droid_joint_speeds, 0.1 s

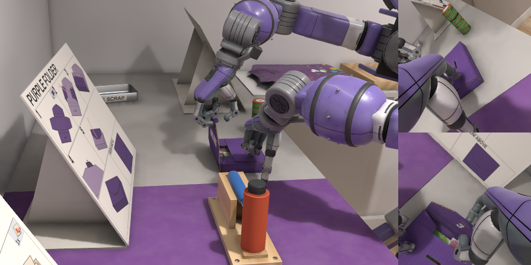R joints 140 18 -99 81 87 -78 59, 595 -4 88, -29 -2 -96, 95 7 -29, 12, tips 17 28 107, 17 68 108, 6 43 74, -10 40 66. L joints 119 52 -82 102 107 -58 -49, 533 111 33, 17 -3 -98, 0 100 -3, 74, tips 15 13 123, 15 -108 123, 6 -43 74, -10 -40 66. Torso joints 268. Base. Camera 827 1100 481, -15 -93 -35, -99 15 3

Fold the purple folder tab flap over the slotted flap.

[-0.01, 0.18, -0.01, 0.59, -0.12, -0.01, 0.42, 0.87, 0.000, 0.000, 0.000, 0.000, 0.000, 0.000, 0.000, 0.000, 0.000, 0.000, 0.000, 0.000, 0.00, 0.00, 0.00, 0.00, 0.00, 0.00, 0.00, 0.25, 0.000, 0.000, 0.000, 0.000, 0.000, 0.000, 0.000, 0.000, 0.000, 0.000, 0.000, 0.000, 0.000, 0.000, 0.000, 0.00]
